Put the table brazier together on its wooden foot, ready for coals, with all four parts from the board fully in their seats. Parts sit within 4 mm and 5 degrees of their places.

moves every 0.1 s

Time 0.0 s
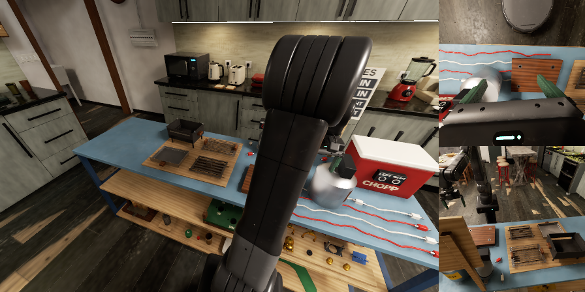C536 R588612367500600500403500525110e528516306

R499499499
B501504500
B505513500
B511525500
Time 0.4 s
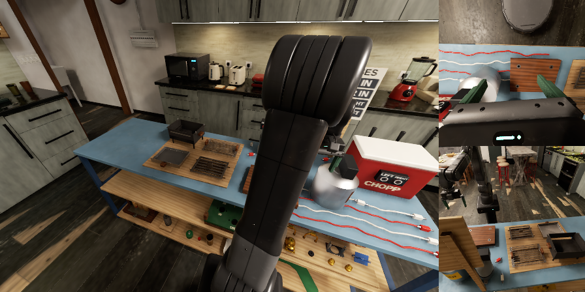C536 R587611367500600500403500525110e528516305

R497500502 B516537500
B519546500
B522552500
B524555500
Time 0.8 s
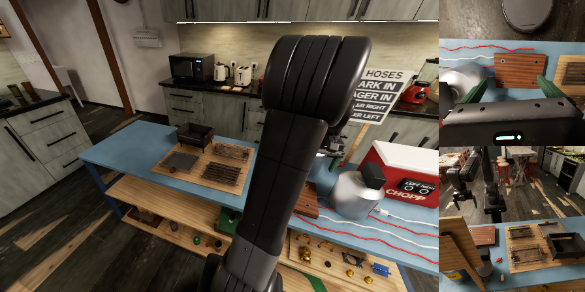C536 R587611367500600500403500525110e531516304

B524556500
B522554500
B519548500
B516539500
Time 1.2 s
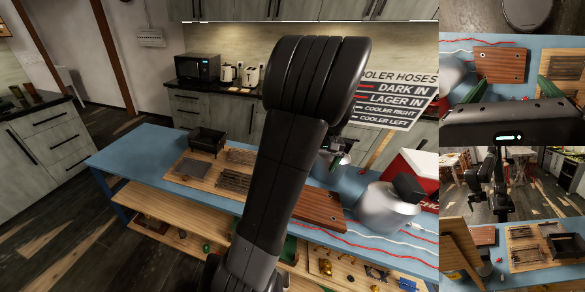C536 R588612366500600500403500525110e531516304

B512528500
B507516500
hold
hold
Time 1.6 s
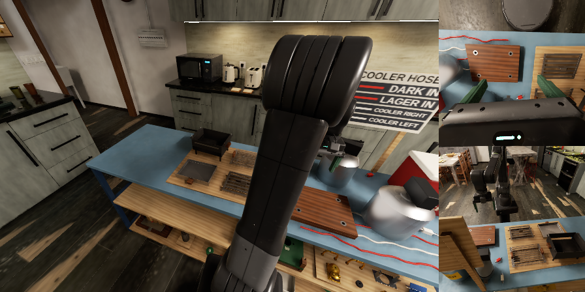C536 R588611366500600500403500525110e528516305

hold
hold
hold
hold
hold
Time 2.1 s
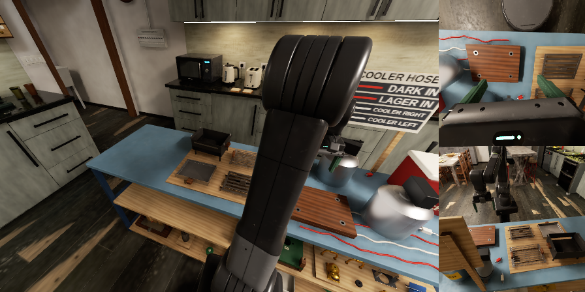C536 R588612367500600500403500525110e528516306

R490501507500504500497
R478502516500509500491
R467503524500513500500
R461504529500516500486
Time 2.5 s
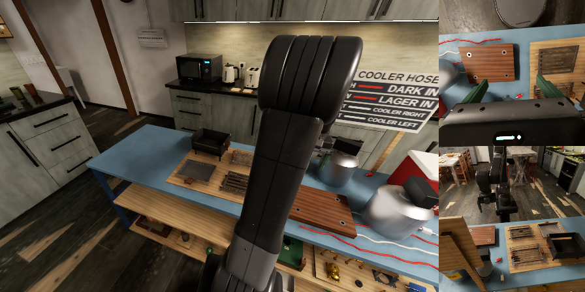C536 R579612373500600500407500537101e526516307

R457505532500518500500
R456505533500519500494
R457506533501518500500
R457506533501518501494
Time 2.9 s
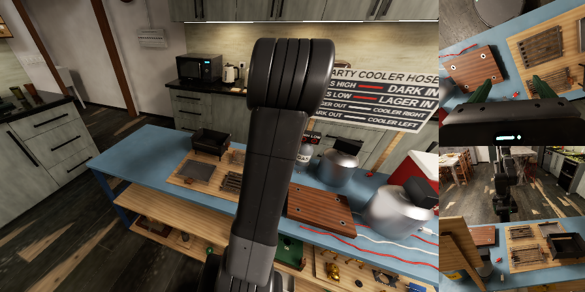C536 R561615388501600500421501561090e522517313

R457505533501519501500
R457505533500519500494
R456504534500518500500
R456505533501518501495
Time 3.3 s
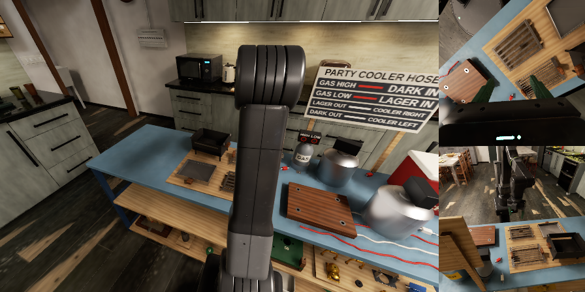C536 R541617403501600499441501581078e517520322

R457505532501518501500
R457505532501518500494
R457505533500519500500
R457505533500519501494
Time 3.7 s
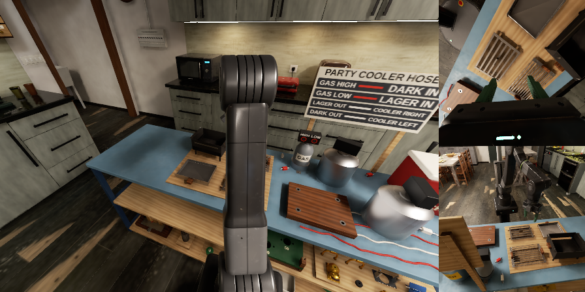C536 R522620417501600499466501594067e510525333

R458505533501518501500
R458505532501518500494
R457505532501518500500
R457505533501518500495
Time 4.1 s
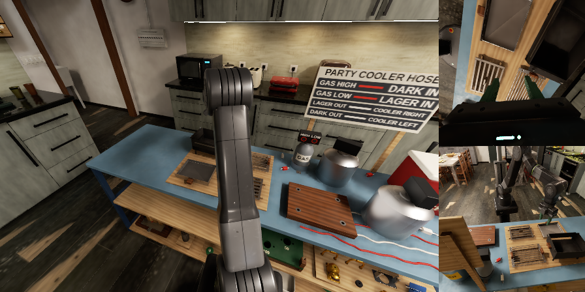C536 R503623432501600500494500600055e502533345

R458505532500518501500
R458506532500518501494
R459507532501518500500
R461508530501517500497
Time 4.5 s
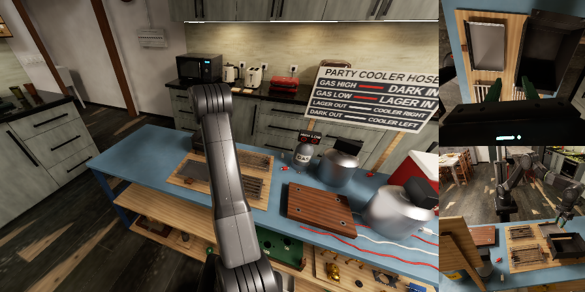C536 R484625447501600499522501598044e492546357

R467509525501515501500
R474510520501512501500
R484510512501507500500
R491509506500504500500
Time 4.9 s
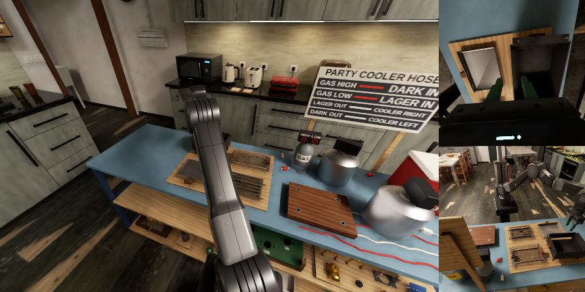C536 R473630456500600500539500592041e486558365

R497504502
hold
hold
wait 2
R502499498
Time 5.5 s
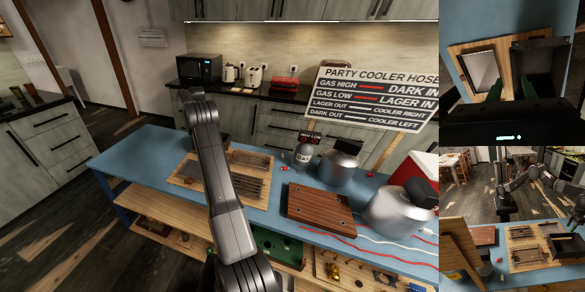C536 R472632457500600499540501592041e485559366

R502498497
hold
hold
hold
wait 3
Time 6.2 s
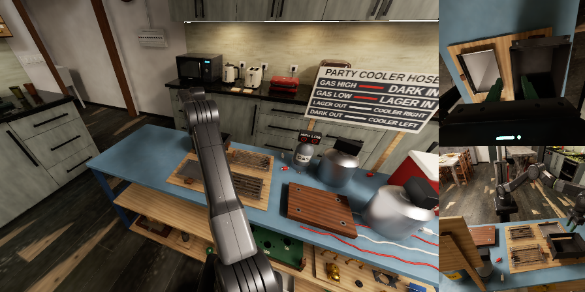C536 R472631457500600499540501592041e485559366

R505507497
R509517495
R510523495
R510525495
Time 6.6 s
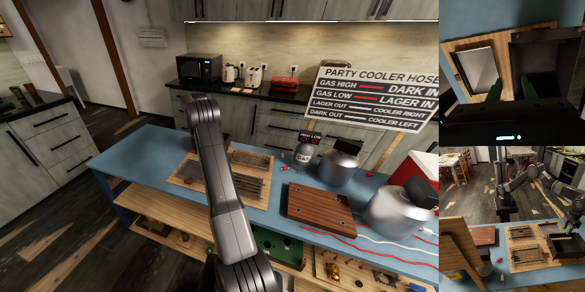C536 R475640455500600499540501592041e486558366

R509527495
R508527496
R507526496
R506523496
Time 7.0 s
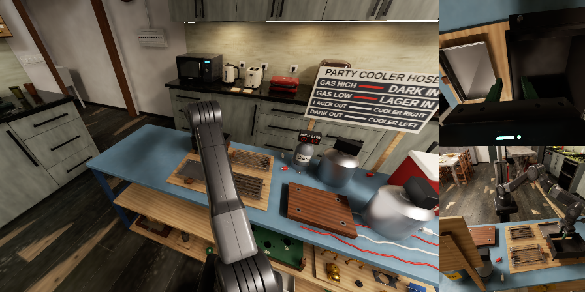C536 R478652454500600499540501592041e487560367

R505517497
R504511498
hold
R501500498
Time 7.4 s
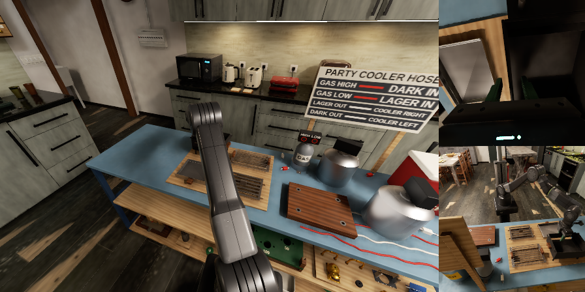C536 R479656453500600499540501592041e488561368

R500499498501500500460
R500499499
hold
hold
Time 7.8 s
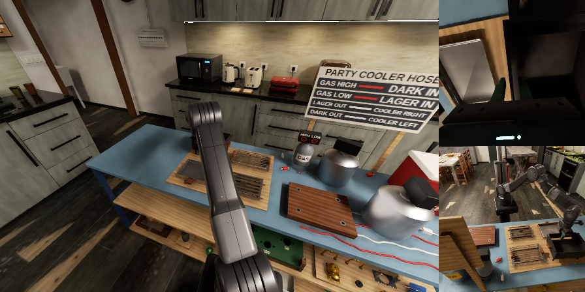C536 R479656453500600500540500592015e488561368

hold
hold
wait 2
R501486499
R502473498
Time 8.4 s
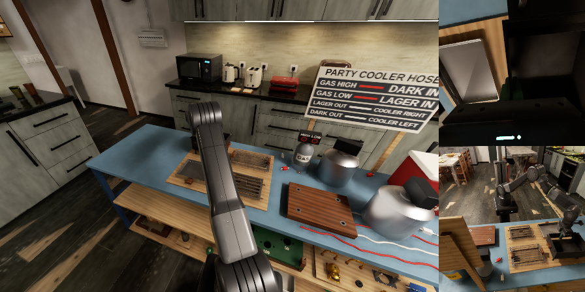C536 R479655453500600498540502592003e488561368

R509458494
R517449487
R527454479
R535467474
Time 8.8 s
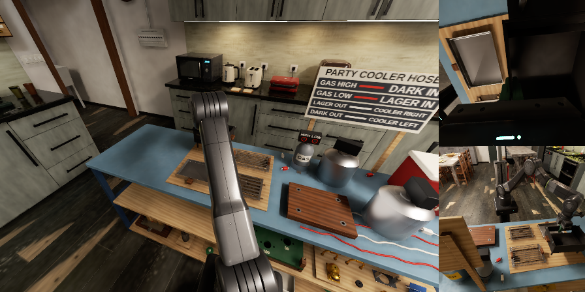C536 R486638447499600499540502592003e493549360

R541480470
R543487468502499499500
R543493466
R543496466
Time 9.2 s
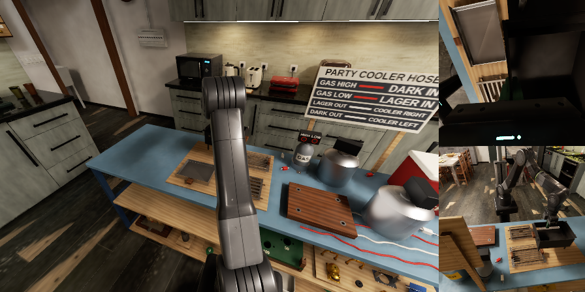C536 R504633434499600499539502592003e502537349

R543499466
R543500466
R543500466502499499500
R543500467
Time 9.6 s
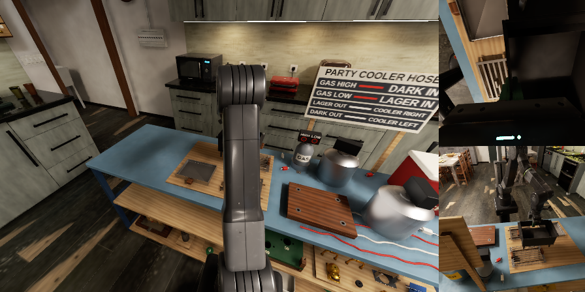C536 R523634419499600498538502592003e511530340

R543500467
R543501466
R542501466502500498500
R542500467
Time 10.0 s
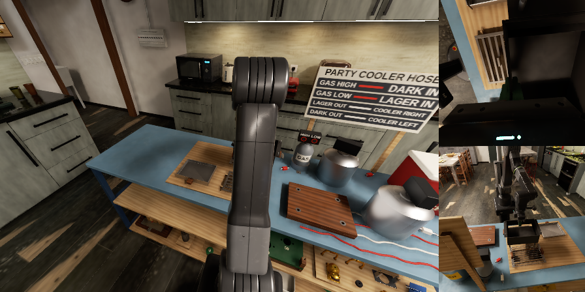C536 R541636404499600499538502592003e518525332

R542500467
R543501467501499499500
R543501467
R542501467
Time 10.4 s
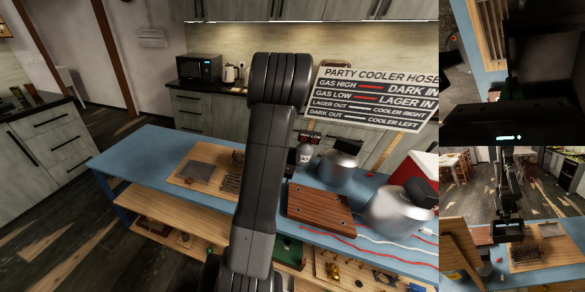C536 R560638390499600498537503593003e526523326

R542501466
R542501467
R542501467502499498500
R542502467
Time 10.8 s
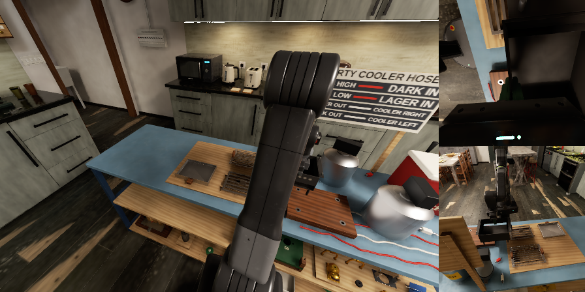C536 R579640375499600498536502593003e533522322

R540503468
R538504470
R533505474502500499500
R526506480
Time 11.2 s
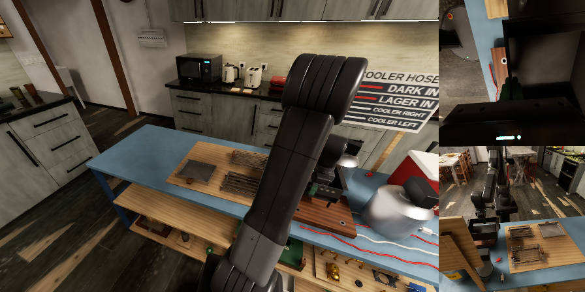C536 R595644362499600498536503593003e541523319

R517507488
R508506494
R502502498
R500498499
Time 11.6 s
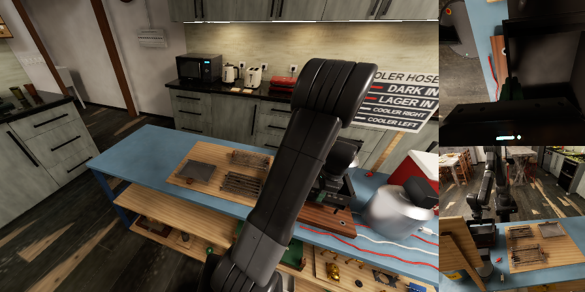C536 R600647358499600497536503593003e545525320

hold
R499496500504500499500
hold
R499496500503500498500
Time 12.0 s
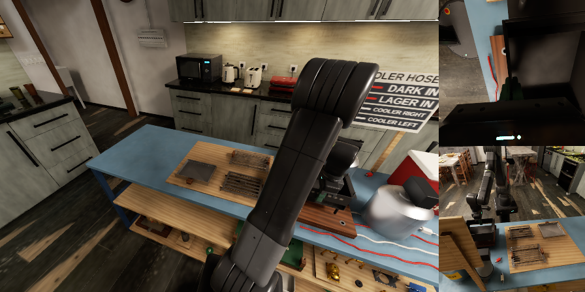C536 R601647358499600499536501593003e545525320

hold
R499496500503500499500
hold
hold
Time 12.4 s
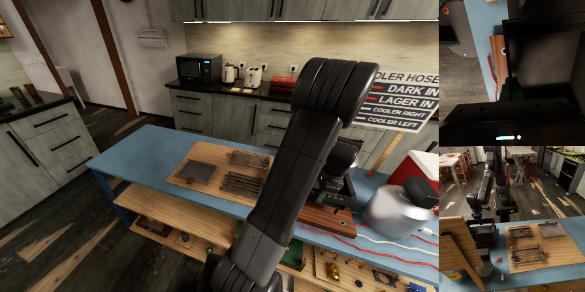C536 R601647358500600499536501593003e545525320

hold
hold
R498496501
R497496502
hold
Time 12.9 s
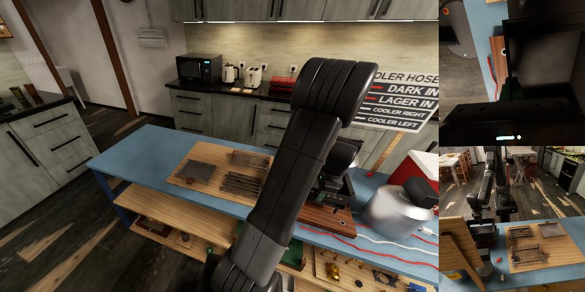C536 R600647358500600499536501593003e545525320

hold
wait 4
R502497494
R506498487
R507498485
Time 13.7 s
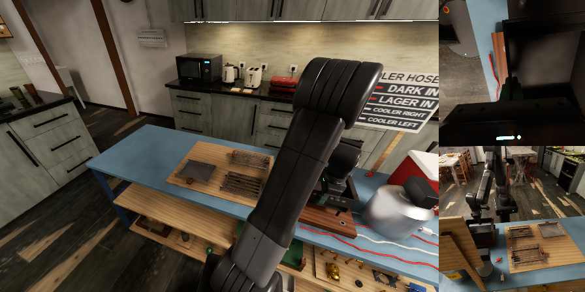C536 R602648355500600500536501593003e546524319

R506497486
R504497488
R503497490
R503497492
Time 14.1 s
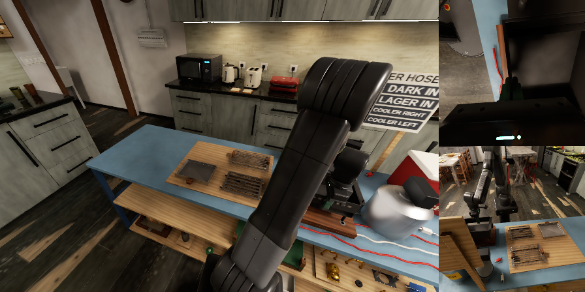C536 R604648350500600499536501593003e547524317

R502497495
R501499497
R500502499
R499503500
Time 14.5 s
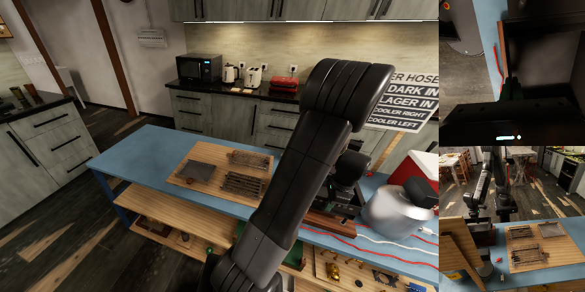C536 R605650349500600499536501593003e548525317

R498503500
R499503500
R499504500
R499503500
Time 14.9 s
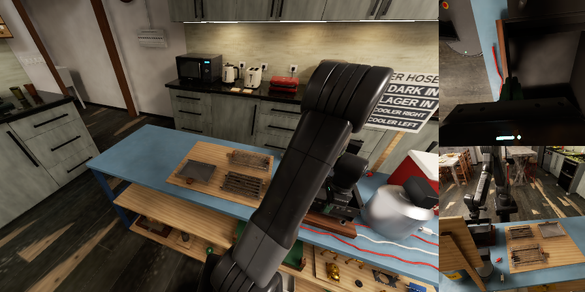C536 R605653349500600499536501593003e550526318

R499501499
hold
R499497500
hold
hold
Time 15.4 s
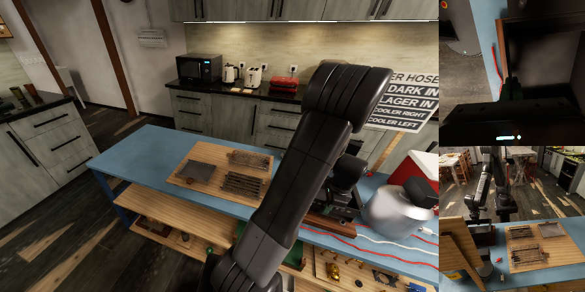C536 R605654349500600500536500593003e550526319

R499500500500500500540
R499500500500500500540
R499500500500500500540
R499499500500500500540
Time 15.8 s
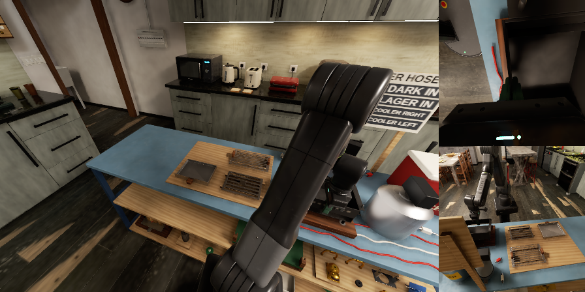C536 R605654349500600500536500593009e551526319

R499499500500500500540
R498500499500500500535
hold
hold
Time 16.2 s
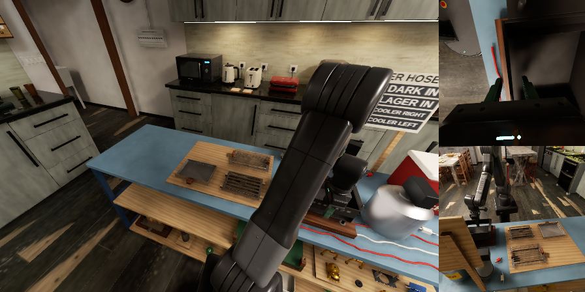C536 R605654349500600500536500593043e550526319

hold
hold
hold
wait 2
R499488499
